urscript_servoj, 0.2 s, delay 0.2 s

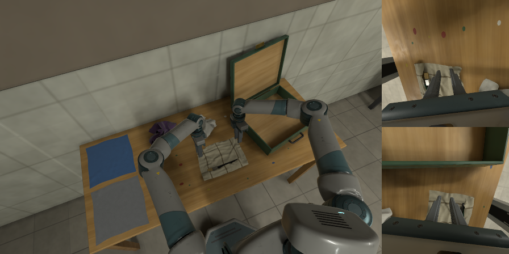R joints 86 33 -106 82 100 -81 -43, 620 -224 63, -24 -1 -97, -97 0 24, 27. L joints 85 12 -104 71 102 -82 -33, 623 35 62, -25 1 -97, 97 0 -25, 29. Torso joints 742. Base. Camera 139 231 1168, 52 -16 -84, -36 -93 -4
servoj([1.5091, 0.5690, -1.8583, 1.4278, 1.7457, -1.4119, -0.7470]) # right
rq_move(201) # right
servoj([1.4784, 0.2073, -1.8204, 1.2424, 1.7844, -1.4283, -0.5725]) # left
rq_move(198) # left
set_torso([0.742])
set_base([0.000, 0.000, 0.0000])

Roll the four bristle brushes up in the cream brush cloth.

servoj([1.5366, 0.6306, -1.8925, 1.5729, 1.5374, -1.2263, -0.6183]) # right
rq_move(195) # right
servoj([1.5093, 0.2315, -1.8601, 1.3753, 1.5740, -1.2611, -0.4212]) # left
